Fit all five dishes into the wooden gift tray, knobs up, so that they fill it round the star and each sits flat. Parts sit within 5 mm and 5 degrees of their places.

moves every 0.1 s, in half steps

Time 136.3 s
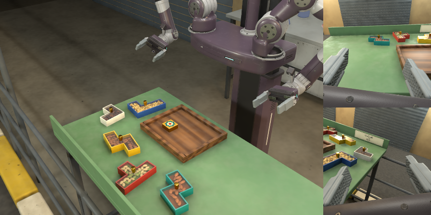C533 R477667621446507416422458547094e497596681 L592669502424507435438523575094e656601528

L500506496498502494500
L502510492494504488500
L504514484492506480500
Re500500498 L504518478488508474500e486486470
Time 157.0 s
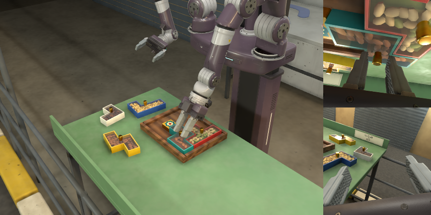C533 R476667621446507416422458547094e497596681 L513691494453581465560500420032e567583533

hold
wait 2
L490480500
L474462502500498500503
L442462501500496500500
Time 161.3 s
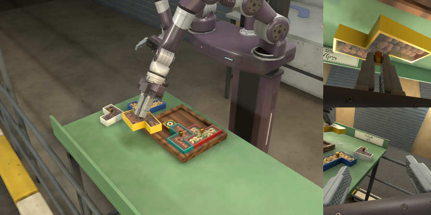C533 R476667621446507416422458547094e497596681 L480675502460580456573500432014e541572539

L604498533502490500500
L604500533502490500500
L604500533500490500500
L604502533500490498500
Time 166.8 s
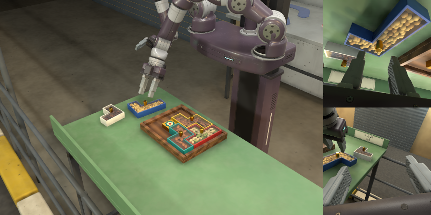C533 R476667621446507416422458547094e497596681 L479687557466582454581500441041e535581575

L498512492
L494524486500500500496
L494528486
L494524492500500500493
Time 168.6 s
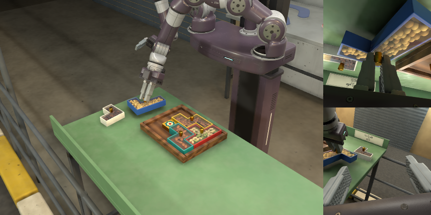C533 R476667621446507416422459547094e497596681 L477689553465582455579500438014e533584573

L519438454500536500500
L523454446500552500500
L523474446500560500500
L523488452500556500500
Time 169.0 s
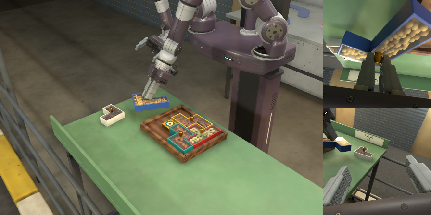C533 R476667621446507416422458547094e497596681 L481681542450582472549500413014e541572560

L521494458500552500500
L518496464500548500500
L518496468498542500500
L516496470498536500500
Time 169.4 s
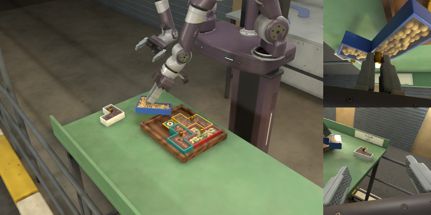C533 R476667621446507416422458547094e497596681 L485680535444582490518500402014e550572548

L514498470500536500500
L514498468500542500500
L519500460500552500500
L523500454500560500500
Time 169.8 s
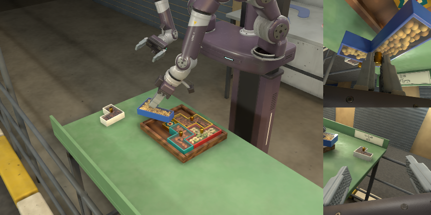C533 R476667621446507416422458547094e497596681 L488680527444582509483500401014e549571536

L525502452500562500500
L527504454500556500500
L525510458500538500500
L518510468500522500500
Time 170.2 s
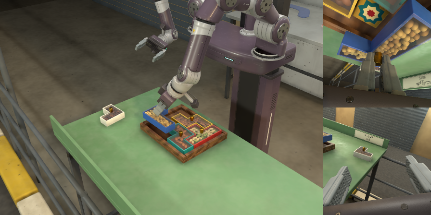C533 R476667621446507416422458547094e497596681 L493682517451582528451500413014e549574521

L510504484
hold
hold
hold
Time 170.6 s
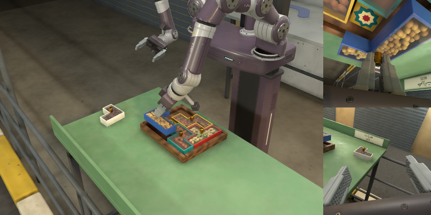C533 R476667621446507416422458547094e498596681 L493683516451582529449500414014e549575519

hold
L504502500
L506506498498500502500
L506516498
L504524500
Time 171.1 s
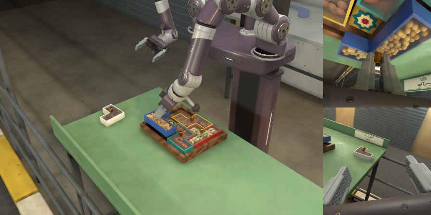C533 R476667621446507416422458547094e497596681 L494685516451582528449499414014e549576518

L504528500
L504524500
L502520500
L502516500
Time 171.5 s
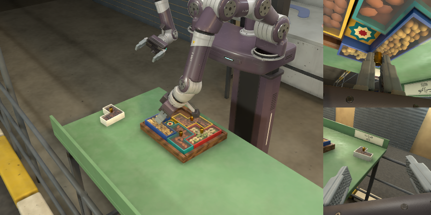C533 R476667621446507416422458547094e497596681 L494691516451582528449499414014e547581517

L502508500
hold
hold
L502498500
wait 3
L502498500500500500518
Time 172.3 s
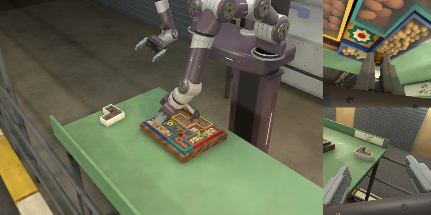C533 R476667621446507416422458547094e497596681 L494692516451582528449499414014e547582517

hold
hold
hold
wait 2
L494482506
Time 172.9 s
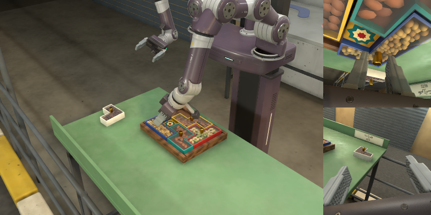C533 R476667621446507416422458547094e497596681 L494692516451582528449499414032e547582517

L482466514500496500500
L462466525500484500500
L444476533500472500503
L433486537502466502500
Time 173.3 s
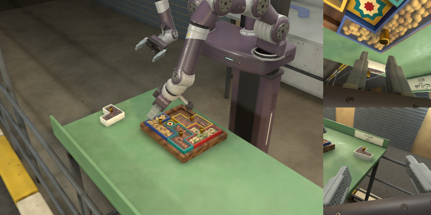C533 R476667621446507416422458547094e497596681 L485686521448583523459499409033e545578524

L433490537502464502505
L436494535500462502500
L437496537500462502500
L437498537500462502500
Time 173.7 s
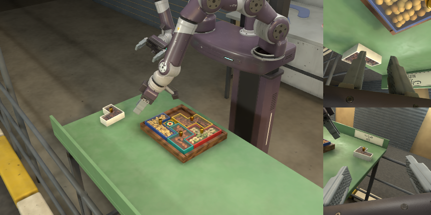C533 R476667621446507416422458547094e497596681 L471685529443582508486500401038e539579536

L435496537500462504504
L434498535500462504500
L436498535500462502500
L437500537500464500500
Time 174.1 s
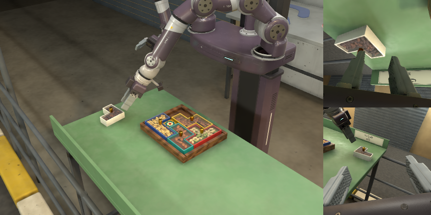C533 R476667621446507416422458547094e497596681 L456685537442581492514500401042e536587548

L441500537500466502500
L452504529498476502500
L464508522498488502500
L480506510
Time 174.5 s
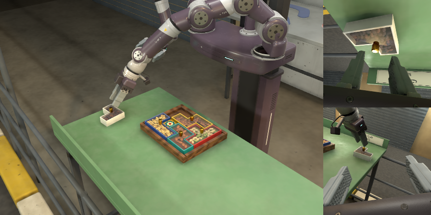C533 R476667621446507416422458547094e497596681 L445687544445581482531500405042e535601556

L494502502500498502500
hold
hold
hold
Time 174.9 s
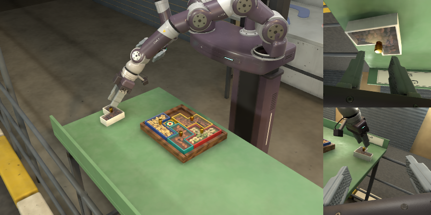C533 R476667621446507416422458547094e497596681 L444687544444581481532500405042e534602556

hold
L494508496
L486520494500500502494
L488526494
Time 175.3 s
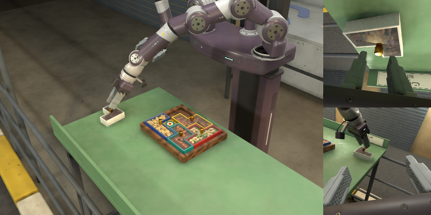C533 R476667621446507416422458547094e497596681 L442690543444581481532500405036e533605556

L492522496
L496520498
L498516498
L502510500
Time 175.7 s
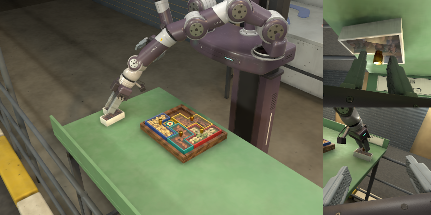C533 R476667621446507416422458547094e498596681 L441695543444581481532500405036e532610556

L502500500500500500497
hold
L504498500500500500467
hold
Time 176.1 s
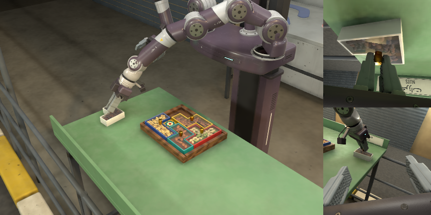C533 R476667621446507416422458547094e497596681 L441695543444581481532500405014e532610556

hold
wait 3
L504478498
L510456498
L532438496500492500500
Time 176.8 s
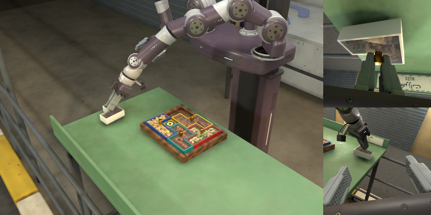C533 R476667621446507416422458547094e497596681 L441691543444581481532500405014e532606556

L558436495500482500500
L582448491500462500500
L596468487500446498500
L600484485498438498500
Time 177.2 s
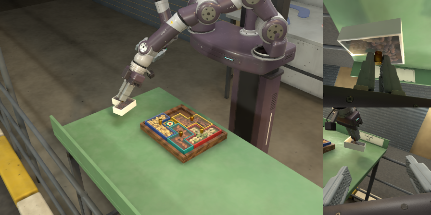C533 R476667621446507416422458547094e497596681 L457681541450581468555501416014e544596559

L600494485498434498500
L600498485500434500500
L602498485500436500500
L604498487500434498500
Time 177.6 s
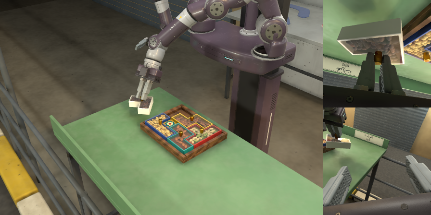C533 R476667621446507416422458547094e497596681 L478680538470581449587501450014e552594563

L604498487500434498500
L604498489500434500500
L604500489500436498500
L600502489500440498500
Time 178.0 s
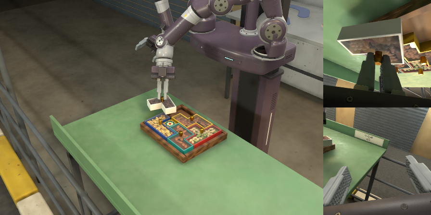C533 R476667621446507416422458547094e497596681 L500680536496581441600501495014e554589564

L592504489500448498500
L572506493500466498500
L550508495500484498500
L528506496
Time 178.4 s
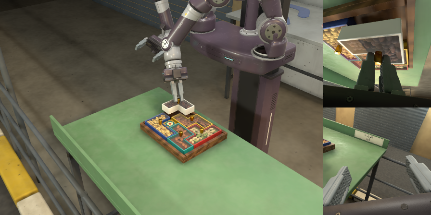C533 R476667621446507416422458547094e497596681 L515682535512581443598500521014e553583563

hold
hold
hold
L502502500498498502500
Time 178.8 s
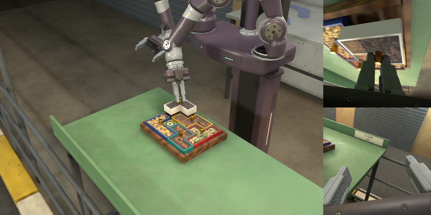C533 R476667621446507416422458547094e497596681 L516682535513581443598500521014e553583563

L502506500
L502514500e490508502
Re500500500 L502520500e484508502
L502524500
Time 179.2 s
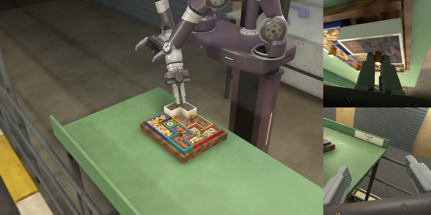C533 R476667621446507416422458547094e497596681 L516685535513580442597500522014e551585564

L502522498
L502518498
L502516500
L502514500
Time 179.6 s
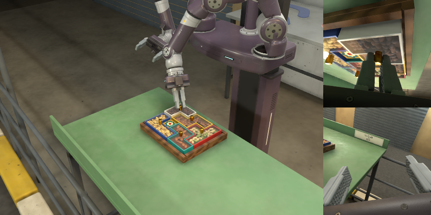C533 R476667621446507416422458547094e497596681 L516690535513580442597501522014e550588564

L502512500
L502506500
hold
hold
L502498500
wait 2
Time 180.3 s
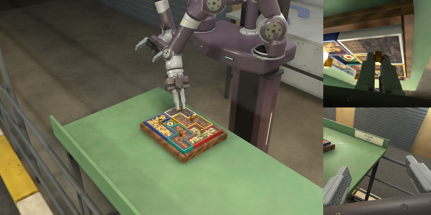C533 R476667621446507416422458547094e497596681 L516691535513580442598501522014e549589564

hold
L502500498500500500518
hold
hold
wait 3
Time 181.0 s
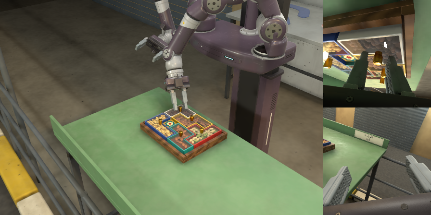C533 R476667621446507416422458547094e497596681 L516692535513580442598500522032e549589564

L502482500
L502464500
L502442500
L502424498
